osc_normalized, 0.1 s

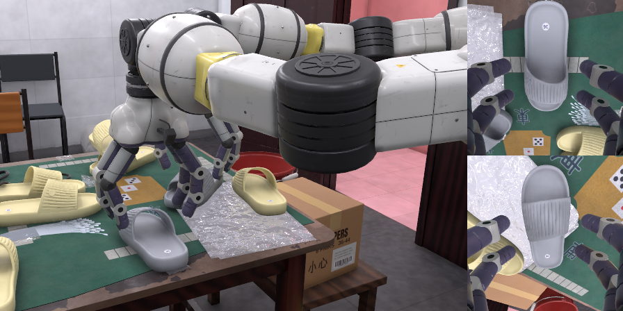R 884 52 94, 4 -4 -100, 100 -4 4, 117, tips 29 -70 234, 29 72 235, -29 67 235, -29 -69 235. L 862 329 84, 1 0 -100, 65 76 1, 113, tips 29 70 234, 29 -69 235, -29 -71 235, -29 71 234. Camera 363 1195 517, 33 -89 -31, -94 -35 2

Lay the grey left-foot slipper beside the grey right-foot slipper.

[-0.042, -0.103, 0.088, 0.000, 0.000, 0.000, -0.18, 0.000, 0.000, 0.000, 0.000, 0.000, 0.000, 0.000, 0.000, 0.000, 0.000, 0.000, 0.000, 0.008, -0.101, 0.082, 0.003, 0.000, -0.081, -0.17, 0.000, 0.000, 0.000, 0.000, 0.000, 0.000, 0.000, 0.000, 0.000, 0.000, 0.000, 0.000]
